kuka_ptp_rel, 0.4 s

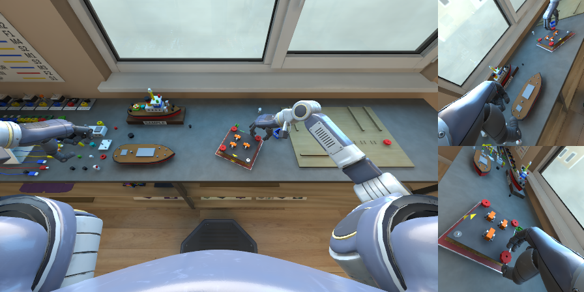R joints 55 56 -80 84 76 -64 -38, 521 -187 61, 0 -1 -100, 54 84 -1, 36, tips 15 22 124, 24 73 125, 6 73 125, -10 40 64, -21 39 58. L joints 102 64 -59 106 92 -94 -31, 344 420 232, 0 -1 -100, -88 48 0, 21, tips 17 -22 107, 17 -72 108, 6 -43 74, -10 -40 66, -21 -39 60. Torso joints 564. Base. Head 0 57. Camera 102 0 632, 54 0 -84, 0 -100 0

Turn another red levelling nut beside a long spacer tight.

R: PTP_REL {A1 -7.77, A2 3.86, A3 3.76, A4 -12.49, A5 12.67, A6 -11.57, A7 -27.35}
R: GRIP(36.8)
R: SET_thumb({thumb_x 0.2, thumb_y -1.1, thumb_z 0.0})
L: PTP_REL {A1 0.16, A2 -0.03, A3 0.07, A4 0.16, A5 0.08, A6 -0.07, A7 0.00}
L: GRIP(20.6)
